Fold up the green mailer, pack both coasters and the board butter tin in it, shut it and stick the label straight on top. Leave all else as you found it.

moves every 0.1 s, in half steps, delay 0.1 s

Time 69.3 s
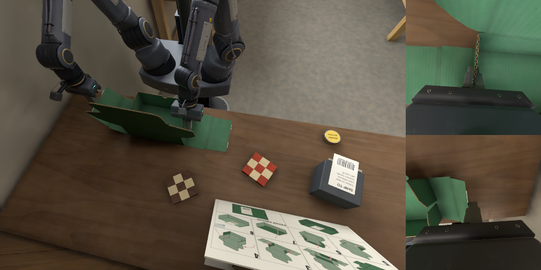C563 R395654362500600500402500522000e396563434 L480676340491592462402500522003e507562407

R586450482491500501500
R581462484483500504500
R551478493488500503500
R518492499496500500500
R502500501 L502506501500500500500
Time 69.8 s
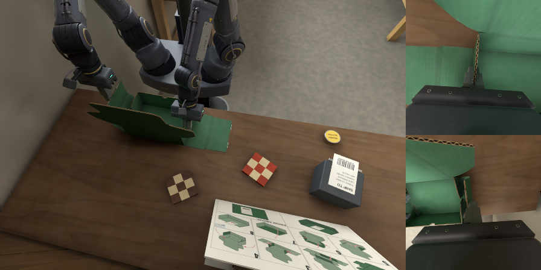C563 R412643358497600492402499522000e398562436 L480676340491592461402500522003e507562407

R502500501
hold
R504500500498500499540
R514496497490498502540
R526492496481498503540
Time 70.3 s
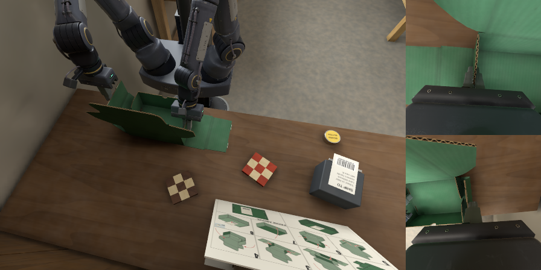C563 R413643358497599489402500521000e398562437 L480676340491592462402500522003e507562407

R532492496477500503540
R532496496476500505540
R532504496478500506540
R529508497479500504540
R521514496479500504540
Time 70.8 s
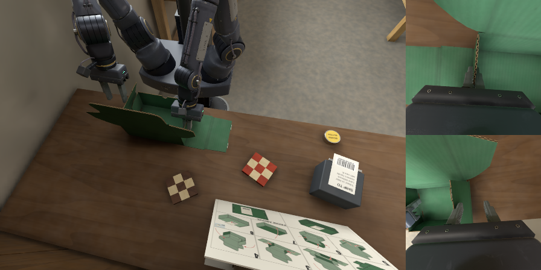C563 R422644356493594466402500521070e397562443 L480676340491592462402500522003e507562407

R514518497481500503528
R518526499484500502500
R522534499488500503500
R522542499492498503500
R516548498496498500500
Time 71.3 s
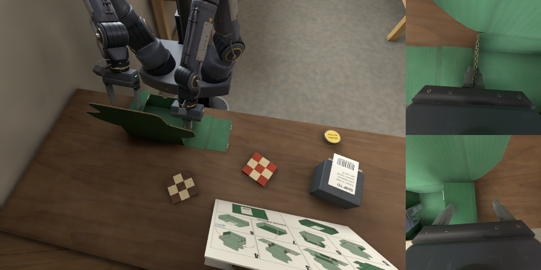C563 R426652355490589455402500521091e398561441 L480676340491592462402500522003e507562407

R506554500
R501558503500500500500
R499550502
R498540504
R498522504
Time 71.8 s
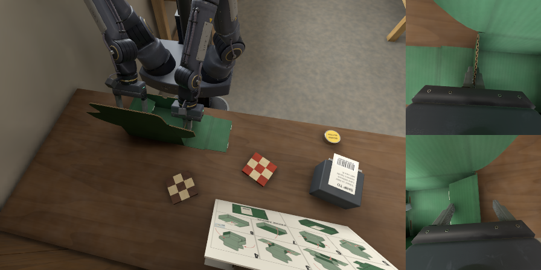C563 R427666356491588454402501521091e402561432 L480676340491592462402500522003e507562407

R499508502
hold
hold
L500500500
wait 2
L501500503
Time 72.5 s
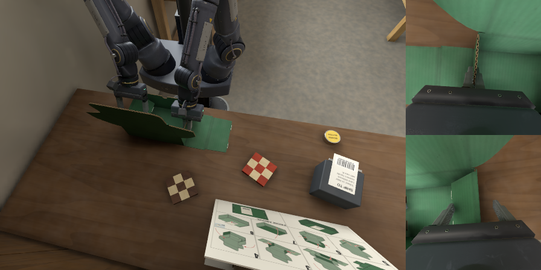C563 R427666356491588454402501521091e402562432 L480676340491592462402500522003e507562407

L501498503
hold
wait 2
R499500502499500502460 L500498500500500500513
R497506501499500502460
R497514501501500503460
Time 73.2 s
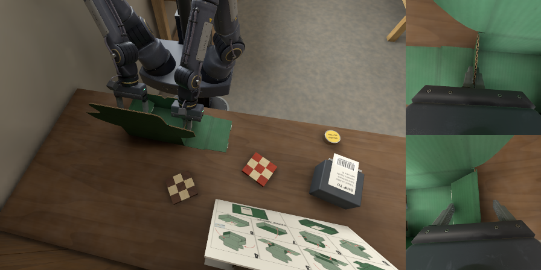C563 R427667355491588454402500521091e402562431 L480676340492592462402500522003e506562407

R495520502
R495524502499500502460
R492522503499500502460 L501500503
R492516503500500500460
R491508501500500500460
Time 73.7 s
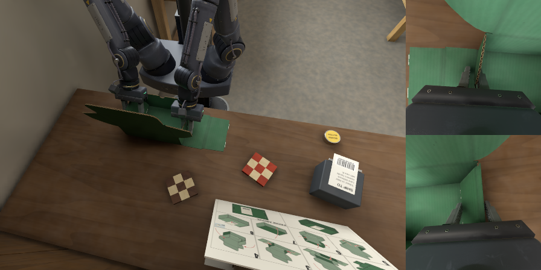C563 R425672356490588454402500521038e404562427 L480676340491592462402500522016e507562407

R493504495500500500490
R496500494499500502490
R497498497501502503490
R498498499501502503490
R500496500501500503490
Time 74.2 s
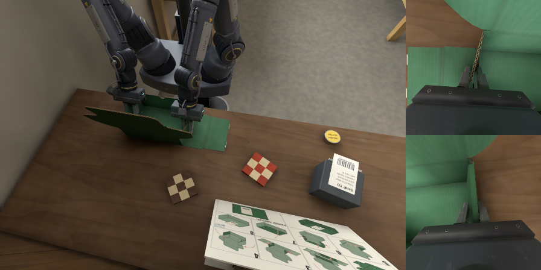C563 R423672355491588454402501521029e404562427 L480676340491592462402500522016e507562407

R502494501499500502471
hold
R501496503
hold
hold
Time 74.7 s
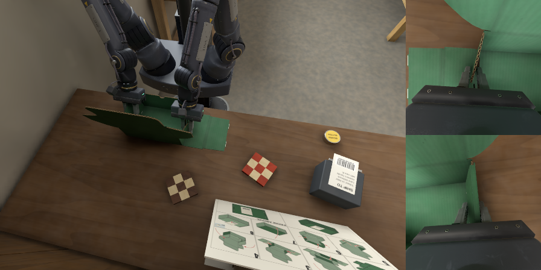C563 R424672355490588454402500521013e403562428 L480676340491592462402500522016e507562407

R502498501500500500500
R502498501
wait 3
R502500501
R502508501 L499502502
R502518501500502500500 L499506502497502501500
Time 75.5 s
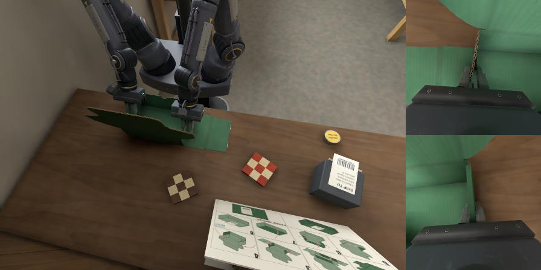C563 R424672355491588454402500520009e404562427 L480676340491592462402500522016e507562407

R501520503
R501524503 L504506502
R501526503
R501524503
R501516503
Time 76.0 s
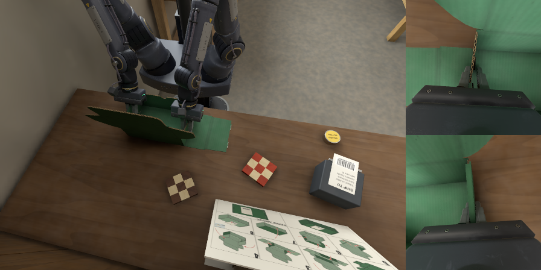C563 R424673355490588454402500520010e405562425 L479676340491592462403500523016e507562406

R501508503
hold
hold
hold
hold
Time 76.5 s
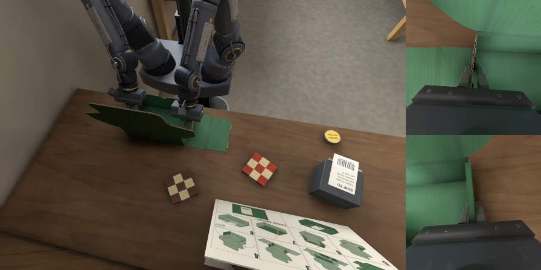C563 R424674355490589454402500521009e405562426 L479676340491592462403500523016e507562407

L506484511
L507462518
L505448519
L507444520500500500500
L509430521507498499500
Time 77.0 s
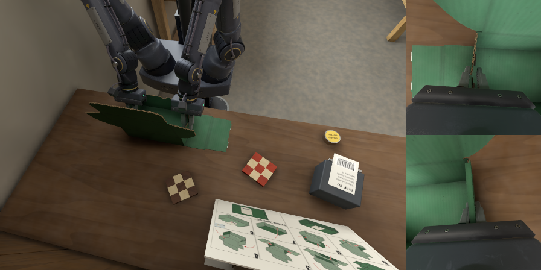C563 R424674355490589455402500520009e405562426 L480668344491592461403500523016e515559415

L517422516514498497500
L545440506517498496500
L572466494518498494500
L585494484518498494500
L587516478517498496500
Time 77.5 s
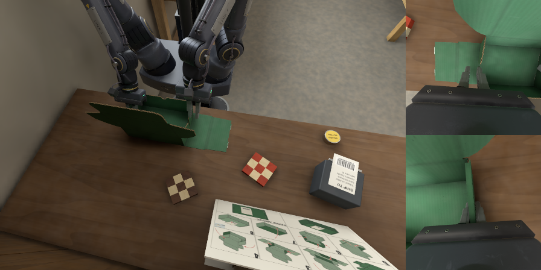C563 R424674355490589455402500521009e404562426 L495654344495597475402500521016e532559418

L584536477517498496500
R500506500 L577546476517498496500
L575552475518498494500
L575554475518500494500
L573554476517500496500
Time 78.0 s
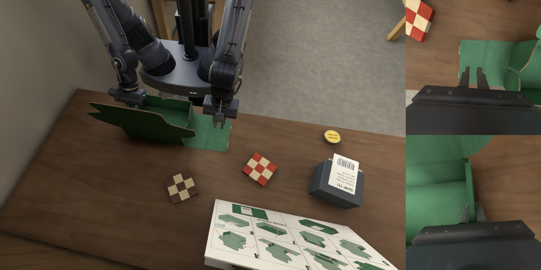C563 R424674355490589455402500521009e404562426 L516666338498600492402500520016e526561404

L569550479516498498500
L542530487510498498500
hold
hold
hold
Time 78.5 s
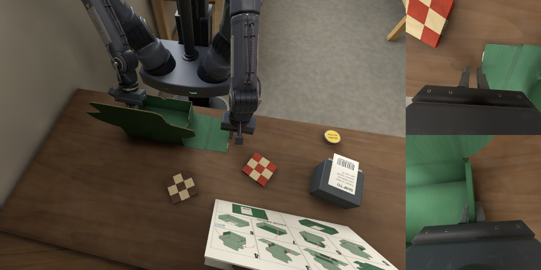C563 R424674355490589455402500521009e404562426 L526674334500600500402500519016e524564394

hold
L502500501500500500484
hold
hold
hold
L499500502
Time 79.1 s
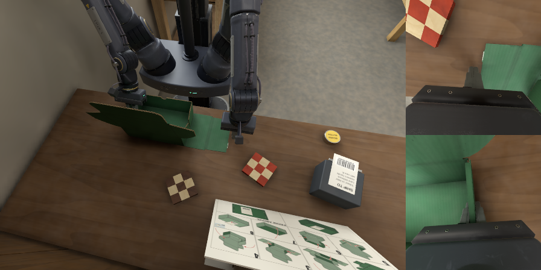C563 R424674355490589455402500521009e404562426 L526674334500600500402500519000e524565394

R500504500497502497500 L497506501e488502497
R498504499496502494500 L496514500e486504492
R498504499496502494500 L494516500498502499500
R498504499496502494500 L495514502
L490508504
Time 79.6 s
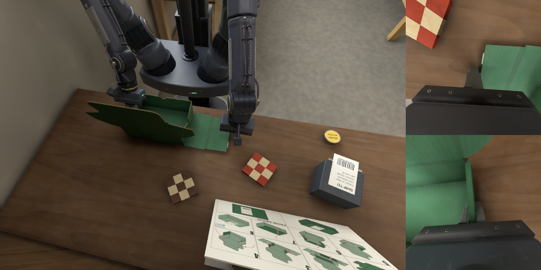C563 R424674355494589454402504521009e403562427 L525677334500600500402500520000e522565392

L486502503
L486500503
L490500504
L492498503
L491496505
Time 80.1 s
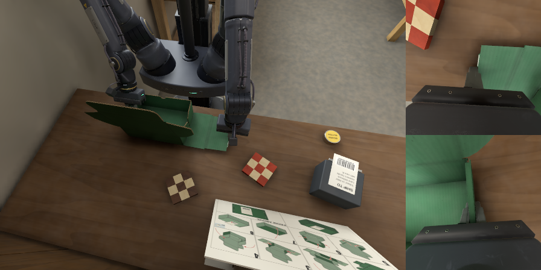C563 R424674355494589454402504521009e403562427 L523677334501600499402501520000e521565392

R500504500497502501500 L491488505
R500504500498502504500 L489478506
R501504498498502504500 L487468505
R501504498498502504500 L485460505
L475446507
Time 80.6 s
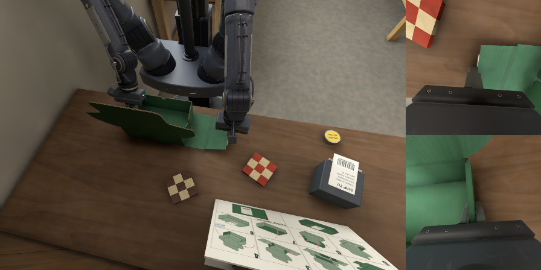C563 R424674355491589455402501521009e404562426 L521672335501600500402501520000e522564397

L463434510
L449428513
L438426513
L428432515
L421438519499500502500
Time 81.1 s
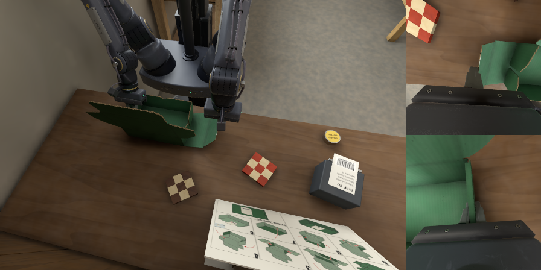C563 R424674355490589455402500521009e404562426 L507652338501600499402501520000e524560407

L413448520492500503500e493492532
R500504500497500501500 L423462518483500504500e499492534
L454480511488500503500
L482494506
hold
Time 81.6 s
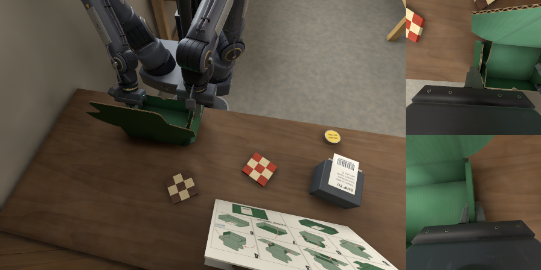C563 R424674355490589455402500521009e404562426 L492644341499600491402501520000e523559413

L499500502
L499500502497500501540
L490494502490498502540
L479490504482498506540
L472492505478500506540
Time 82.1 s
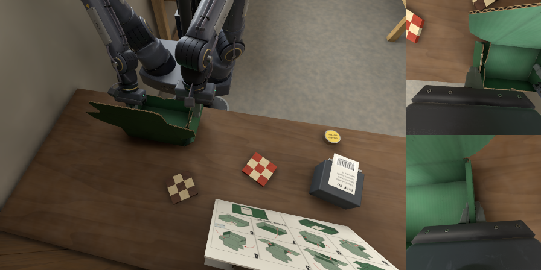C563 R424674355490589455402500521009e404562426 L489643341497599484402500519005e526559415

L470498509478500506540
L470504509479500504540
L473510508479500504540
L481514505479500504540
L490518504481500503530
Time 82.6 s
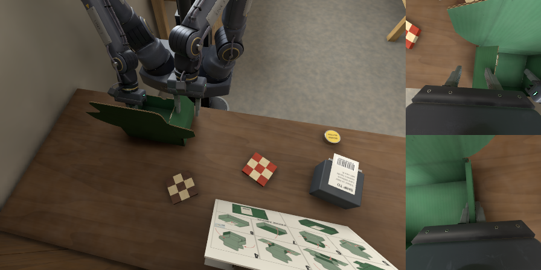C563 R424674355490589455402500521009e404562426 L482645343493593464402500519076e530558420

L484526506483500504500
L479534509488500503500
L480542507493502501500
L488548503496502500500
L495554502
